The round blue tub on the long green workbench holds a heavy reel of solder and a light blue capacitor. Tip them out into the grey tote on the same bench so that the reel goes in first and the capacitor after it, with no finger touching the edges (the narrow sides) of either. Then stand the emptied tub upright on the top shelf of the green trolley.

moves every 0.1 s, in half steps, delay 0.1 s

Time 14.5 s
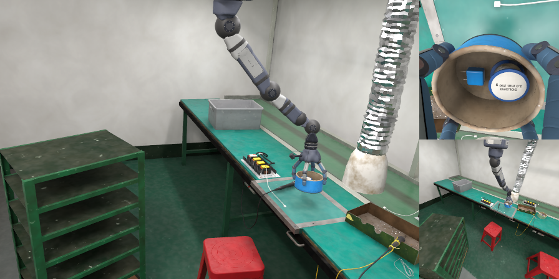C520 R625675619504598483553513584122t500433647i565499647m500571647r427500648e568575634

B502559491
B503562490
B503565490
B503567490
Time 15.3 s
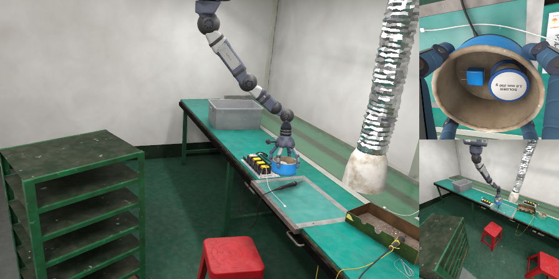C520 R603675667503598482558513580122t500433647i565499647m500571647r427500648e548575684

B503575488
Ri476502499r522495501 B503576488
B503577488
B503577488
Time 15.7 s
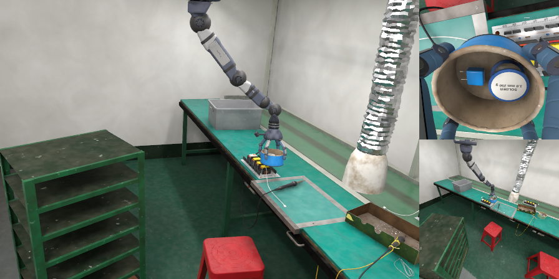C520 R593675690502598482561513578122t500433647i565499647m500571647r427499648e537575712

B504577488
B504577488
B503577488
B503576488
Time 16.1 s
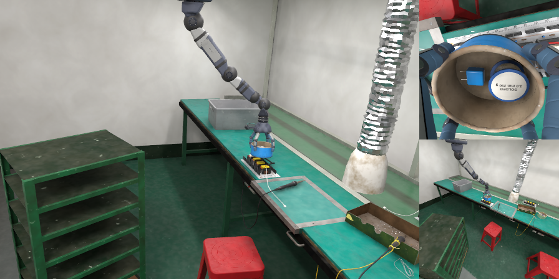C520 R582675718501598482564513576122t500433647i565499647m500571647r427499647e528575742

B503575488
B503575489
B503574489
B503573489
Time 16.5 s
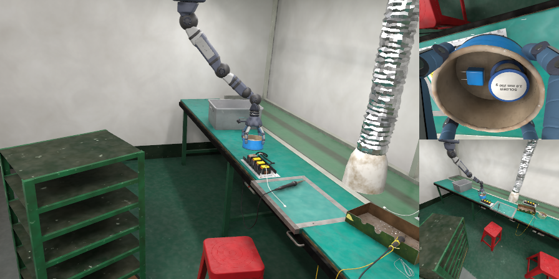C520 R573675746501598482566513574122t500433647i565499647m500571647r427499647e519575772

B503571489
B503569489
B503567489
B503565490
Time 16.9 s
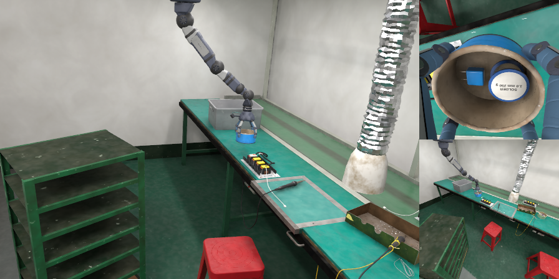C520 R565675772500598482569513572122t500433647i565499647m500571647r427499647e513575799

B503563490
B502561490
B502558491
B502555492
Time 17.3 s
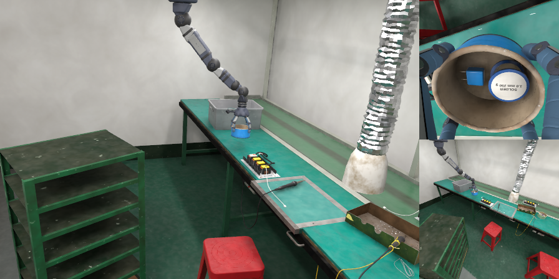C520 R559675795500598482571513570122t500433647i565499647m500571647r427499647e507575823

B502552492
Ri476501499r521494502 B502549492
B500545493
B497541494
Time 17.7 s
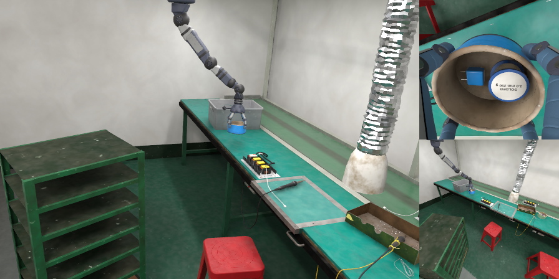C520 R555675814499598482572513568122t500433647i565499647m500571647r427499647e503575843

B495537494
B495534494
B496530495
B497526496
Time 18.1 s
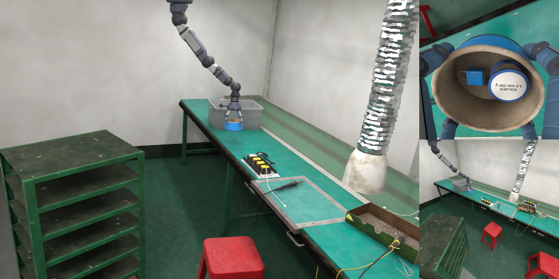C520 R549675827499598482573513567122t500433647i564499647m500571647r427499648e499575856

B497522497
B497518497
B498515498
B499511498
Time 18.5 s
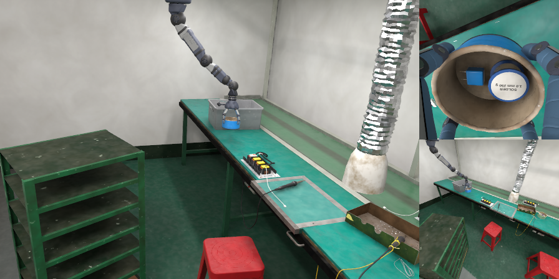C520 R546675835499598482574513566122t500433647i564499647m500571647r427499648e496575864

B499506499
hold
hold
Rm504478501r521495502
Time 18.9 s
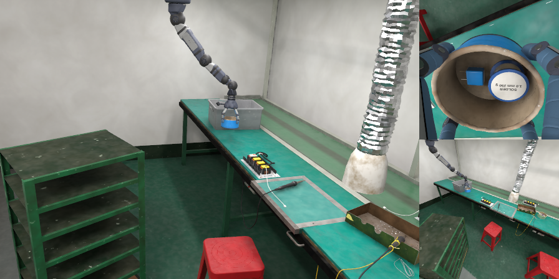C520 R545675837499598482574513566122t500433647i564499647m500571647r427499647e496575865

hold
hold
R515486513506510499500
R528474526509522497500
R541466536512528496500
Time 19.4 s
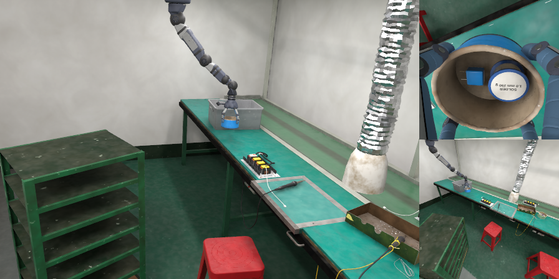C520 R547674839498599485578511562122t500433647i565499647m500571647r427499648e497574865

R540464540512532496500
R551456545512536496500
R555450555514538497500
R563440563515542496500
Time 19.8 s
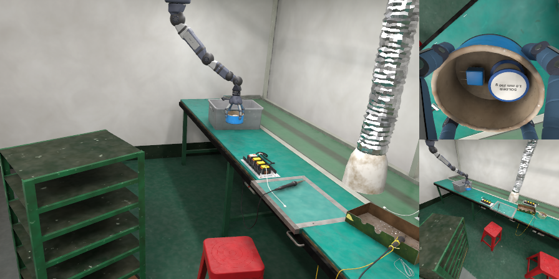C520 R556666848498600493591504542122t500433647i565499647m500571647r427499648e503569866

R564434573515546496500
R568432581513546495500
R568432588513546492500
R564440595512544489500
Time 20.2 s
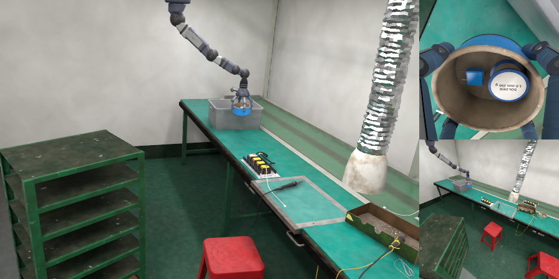C520 R570652864501600503600498509122t500433647i564499647m500571647r427499647e509562869

R557448600514540487500i476500499m505479501
R554458608515536486500
R551468613517532482500
R546480619518530478500
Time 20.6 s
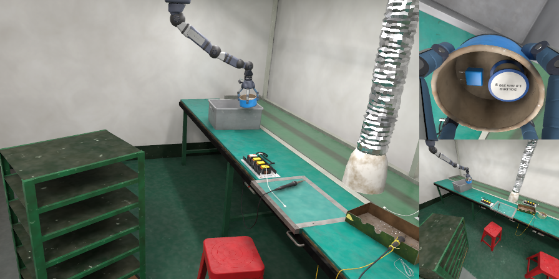C520 R582642887512599509597490480122t500432647i565499647m500571647r427499648e512558877

R541490620518528474500
R534504623520524468500
R528514619522522461500
R518520605521520456500
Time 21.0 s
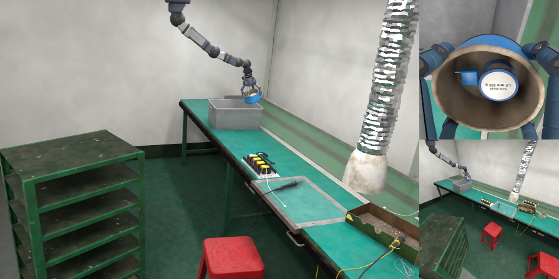C520 R592642916538591519586473457122t500432647i564498647m500570648r426499647e507564888

R508524583518516452500
R494526554517512454500
R488522531514510459500
R490512510507506473500
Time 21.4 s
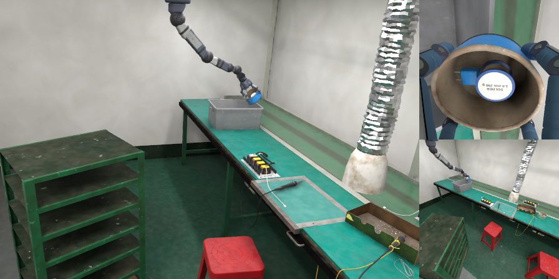C520 R593646928563574524572457445122t500432647i564498647m500570648r426498647e493575893

R496502502504502488500
R503496499501500496500
R500500500
hold
